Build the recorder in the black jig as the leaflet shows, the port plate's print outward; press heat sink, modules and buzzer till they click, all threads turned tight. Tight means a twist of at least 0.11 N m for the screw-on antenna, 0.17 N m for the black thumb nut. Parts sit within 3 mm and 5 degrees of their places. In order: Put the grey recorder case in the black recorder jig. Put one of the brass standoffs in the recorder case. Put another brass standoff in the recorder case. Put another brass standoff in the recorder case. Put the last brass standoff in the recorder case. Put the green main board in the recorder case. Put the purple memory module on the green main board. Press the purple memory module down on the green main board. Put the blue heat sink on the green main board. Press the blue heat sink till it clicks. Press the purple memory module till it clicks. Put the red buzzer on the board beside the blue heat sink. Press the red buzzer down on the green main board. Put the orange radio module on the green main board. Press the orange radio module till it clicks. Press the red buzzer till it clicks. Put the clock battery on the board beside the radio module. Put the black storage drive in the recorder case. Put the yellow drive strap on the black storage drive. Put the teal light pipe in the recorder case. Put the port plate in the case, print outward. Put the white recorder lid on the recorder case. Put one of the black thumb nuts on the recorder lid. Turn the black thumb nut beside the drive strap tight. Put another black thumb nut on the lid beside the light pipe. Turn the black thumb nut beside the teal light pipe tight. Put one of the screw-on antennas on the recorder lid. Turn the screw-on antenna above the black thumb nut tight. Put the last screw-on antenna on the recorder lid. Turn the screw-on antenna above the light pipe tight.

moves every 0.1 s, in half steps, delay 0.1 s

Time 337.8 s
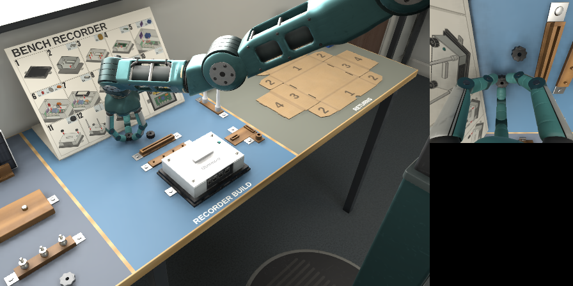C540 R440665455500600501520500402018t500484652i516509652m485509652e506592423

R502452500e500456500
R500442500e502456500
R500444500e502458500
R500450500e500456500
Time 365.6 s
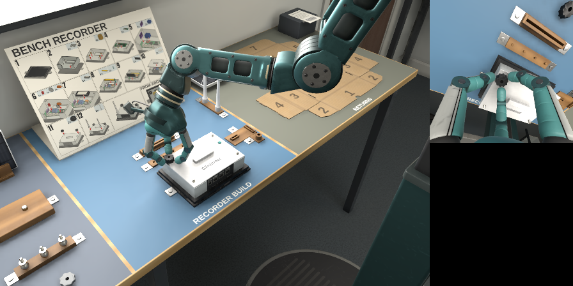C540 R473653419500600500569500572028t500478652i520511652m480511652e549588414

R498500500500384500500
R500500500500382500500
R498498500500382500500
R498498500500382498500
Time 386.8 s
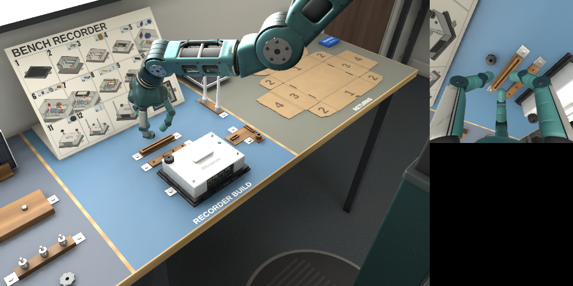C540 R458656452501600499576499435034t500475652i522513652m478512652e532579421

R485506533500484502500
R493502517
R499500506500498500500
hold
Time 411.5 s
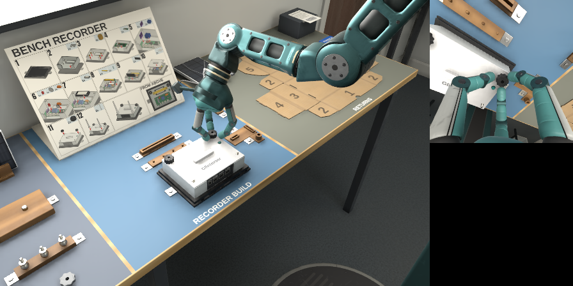C540 R499653443500600500563499577028t500477653i519511653m480511653e560583416

R500498500500382500500
R500498500500384500500
R500500498500384500500
R498500498500382498500
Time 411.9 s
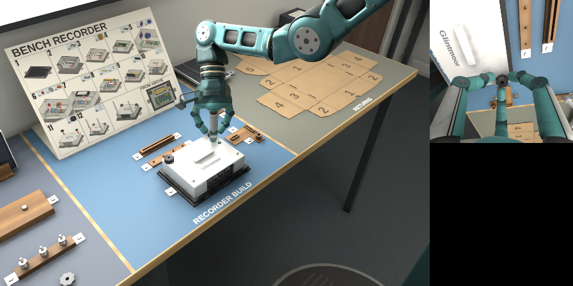C540 R499653443500600500486500599028t500477653i519511653m480511653e547574423

R498498498500382498500
R498498500498384500500
R500500498498384500500
R502500498500382500500
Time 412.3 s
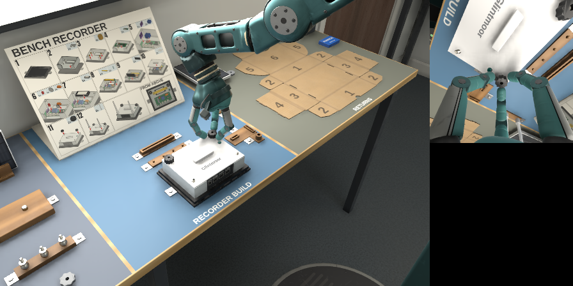C540 R498653443500600500417500556028t500477653i519511653m480511653e535566424

R502500498502382500500
R502500500502384500500
R500500500500384500500
R500500500500382500500
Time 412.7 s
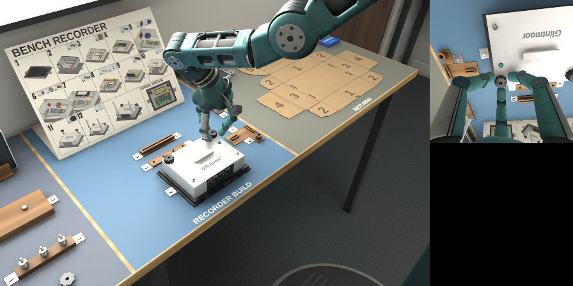C540 R498653443499600500403499477028t500477653i519511653m480511653e538572415

R502500500500382500500
R502500500502382500500
R502500500502384500500
R502500498500384500500
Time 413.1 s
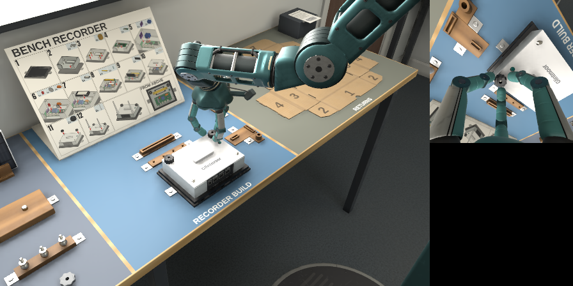C540 R498653443500600499451499413028t500477653i519511653m480511653e551582407

R502500498500384500500
R502502500500384502500
R502502502500388502500
R500500502500396502500
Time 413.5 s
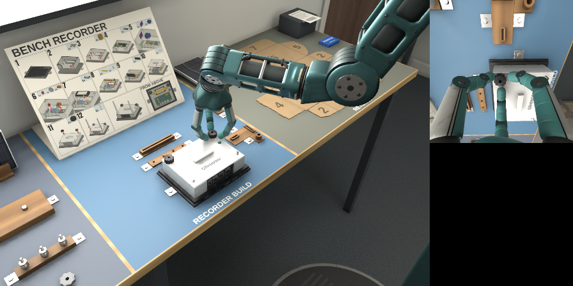C540 R499653443501600499530499405028t500477653i519511653m480511653e565588402

R498498502500430502500
hold
R500500500500494500500
hold
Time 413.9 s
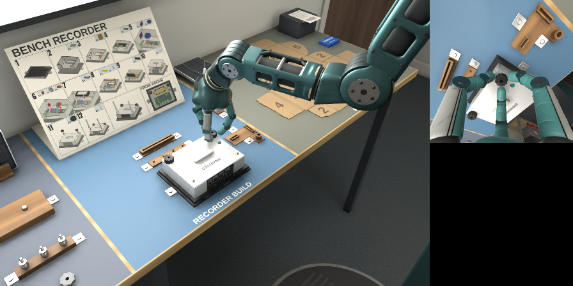C540 R499652443500600500573500431028t500477653i519511653m480511653e570589402

hold
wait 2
R502500500
R502502500
hold
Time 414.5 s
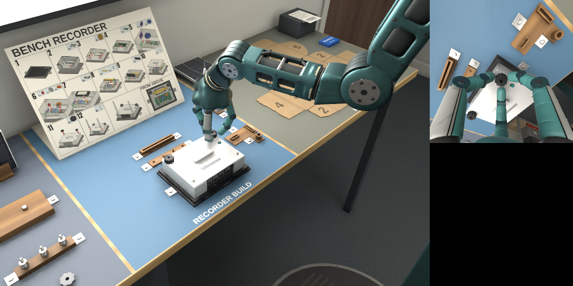C540 R499653443500600500573500431028t500477653i519511653m480511653e571589402

hold
hold
Rt500505500i495497500m505497500
hold
Rt500505500i495497500m505497500
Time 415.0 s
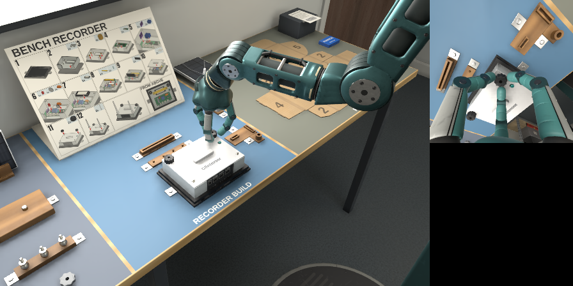C540 R499653443500600500573500431024t500480653i517510653m483510653e571589402

Rt500500499m505497499
Rt500499499i499499499m505497499
Rt500506498i494496497m505497497
Rt500511496i488493494m509494495
Rt500512496i487492494m510494494
R500498500500514500500i488493494
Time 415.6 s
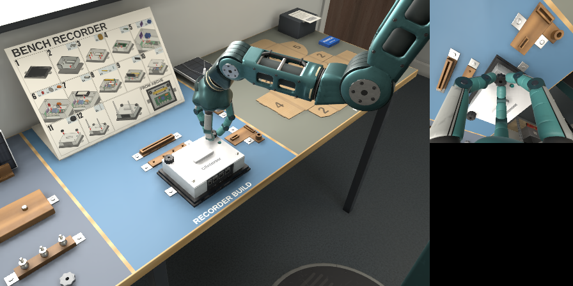C540 R499653443500600500573500431018t500481653i515509653m487508653e571589402

R500498500500550500500
R500500498500586498500i489493494
R500500498500606498500t500511495i488492493m511493494
R500500500502614500500i488492493m510493494
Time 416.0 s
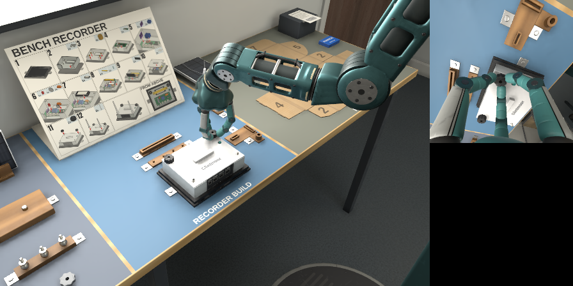C540 R499653443500600499548499412017t500481653i514508653m487508652e568588402

R500498500502618500500t500512494i487491492m512493493
R500498500500618500500t500513494i486491492m513491492
R500498500500618500500t500514494i485490492m514491492
R502498500500618498500i485490492m514491492
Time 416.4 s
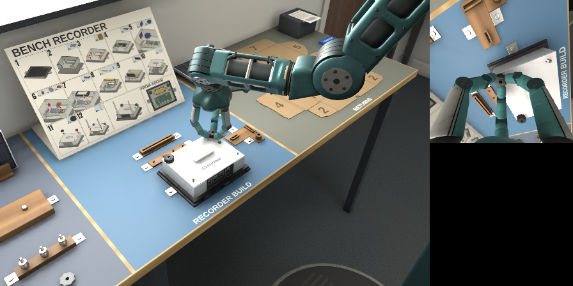C540 R498653443499600500469500405017t500481653i514508653m487508652e555584405

R502498500500618498500i486490492m514491492
R502498498500618498500i486490491m514491491
R502498498500616500500i486490491m514491491
R504498498498616500500i486490491m514491491
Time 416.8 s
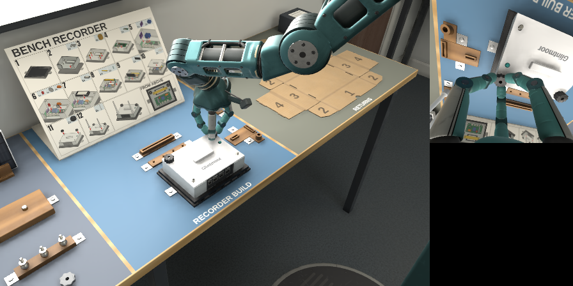C540 R498653444500600501409500459017t500481653i514508653m487508652e541574412

R504500500498618500500i486490492m514490492
R504500498498618500500i486490492m514490492
R504500498500618500500i486490492m514490492
R504502498500618500500i486490491m514490491
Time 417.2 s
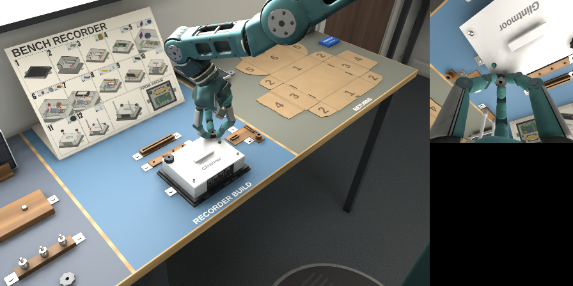C540 R498653444500600501408500539017t500482653i514508653m487508652e534566422

R502502496500618500500i486490491m514490491
R502502496500616502500i486490491m514490491
R502502496500616502500i486490491m514490491
R500502496500618504500i486489492m514490492
